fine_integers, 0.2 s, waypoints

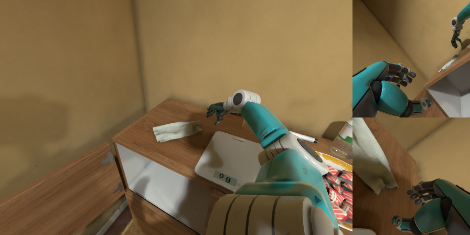R 220 -568 855, 18 -11 -98, 86 -46 21, 35, tips 10 9 82, 14 54 83, 3 53 83, -8 52 80, -18 53 72. L 290 -9 860, 8 -82 -56, -27 52 -81, 34, tips 10 -9 82, 14 -53 83, 2 -53 83, -8 -54 80, -18 -55 72. Head -60 33. Camera 97 -79 1179, 42 -73 -55, -87 -50 0
21984,-56771,85521,25333,15079,1516,3479,977,899,8199,1353,5394,8298,267,5341,8257,-815,5181,8022,-1786,5257,7225,28990,-906,85993,4274,-26973,14463,3430,959,-887,8190,1398,-5330,8256,238,-5283,8282,-827,-5373,8031,-1834,-5495,7227,-10465,5762

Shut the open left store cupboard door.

23158,-56964,85200,25756,14719,1322,2665,977,1346,8199,1353,4907,8297,267,4855,8256,-815,4722,8023,-1786,4909,7226,29012,-947,85957,4393,-26926,14544,3365,965,-879,8191,1395,-5289,8257,238,-5305,8281,-825,-5332,8033,-1831,-5481,7226,-10463,5769
